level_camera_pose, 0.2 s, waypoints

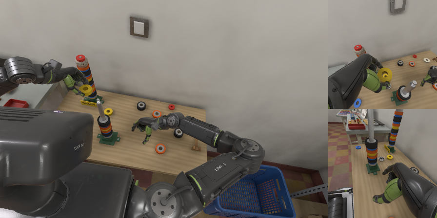R -28 748 395, -37 87 -33, -68 -1 74, 50, tips 15 2 125, 15 91 126, 6 43 74, -10 40 65, -21 39 59. L -263 547 491, 49 87 -4, -7 0 -100, 26, tips 15 -18 124, 15 -73 126, 7 -45 63, -10 -42 56, -22 -42 51. Base. Camera 868, 10 79 60, 99 -13 0
R493687349463587467432499574050t500500500i500500500m500500500r500500500l500500500 L434637373549587496493500400026t500500500i500500500m500500500r500500500l500500500 B500500500

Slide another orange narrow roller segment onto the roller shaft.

R505692347460586469439500579050m500500499 L441629366548587488477500403010t500485497i502515497l501501501
